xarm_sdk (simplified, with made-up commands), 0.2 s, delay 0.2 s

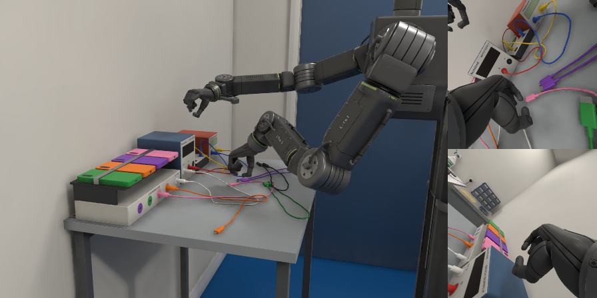R 664 -123 1029, 33 54 -77, 17 77 61, 7, tips 15 26 90, 15 53 92, 6 36 62, -9 34 55, -18 33 50. L 480 -49 854, 9 15 -98, -94 33 -3, 6, tips 15 -26 91, 15 -53 92, 5 -36 62, -8 -34 55, -18 -33 50. Base. Camera 178 1184 1255, 27 -93 -24, -96 -28 1
right.set_servo_cartesian([664.2, -123.3, 1029.2, 141.4, 9.4, 159.9])
right.set_gripper_position(69)
right.move_thumb(14.7, 25.6, 90.4)
right.move_index(14.7, 53.0, 91.8)
right.move_middle(5.6, 36.4, 62.3)
right.move_ring(-8.5, 34.1, 55.2)
right.move_little(-18.3, 33.2, 49.6)
left.set_servo_cartesian([479.9, -49.5, 853.9, -178.0, 9.8, -109.2])
left.set_gripper_position(67)
left.move_thumb(14.8, -25.8, 90.6)
left.move_index(14.7, -53.4, 91.5)
left.move_middle(5.2, -36.2, 62.1)
left.move_ring(-8.1, -33.9, 55.2)
left.move_little(-18.3, -32.6, 49.8)
base.move(0.0, 0.0, 0.0)

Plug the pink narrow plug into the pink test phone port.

right.set_servo_cartesian([664.2, -123.2, 1029.2, 141.4, 9.4, 159.9])
right.move_thumb(14.4, 25.8, 90.9)
right.move_index(14.5, 53.6, 92.1)
right.move_middle(5.6, 36.5, 62.0)
right.move_ring(-8.5, 34.1, 55.3)
right.move_little(-18.2, 33.2, 49.3)
left.set_servo_cartesian([488.8, -67.3, 838.7, -178.2, 9.9, -124.8])
left.set_gripper_position(69)
left.move_thumb(14.0, -25.6, 90.4)
left.move_index(14.6, -53.5, 91.8)
left.move_middle(5.2, -36.3, 62.2)
left.move_ring(-8.1, -34.0, 55.3)
left.move_little(-18.1, -32.6, 49.9)
